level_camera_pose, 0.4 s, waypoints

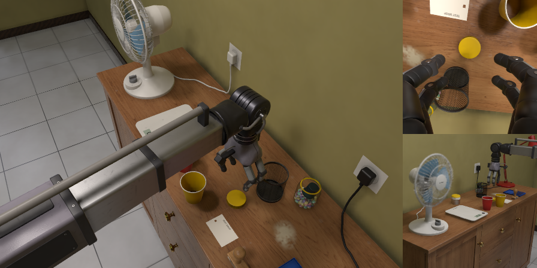R 106 735 549, 0 100 0, -66 0 75, 67, tips 19 -41 147, 18 41 146, -18 41 146, -18 -42 147. Camera 868, 0 73 69, 100 0 0
R527684387500600500434500575067t500500500i500500500m500500500r500500500

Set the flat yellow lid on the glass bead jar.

R527707387500600500434500575067
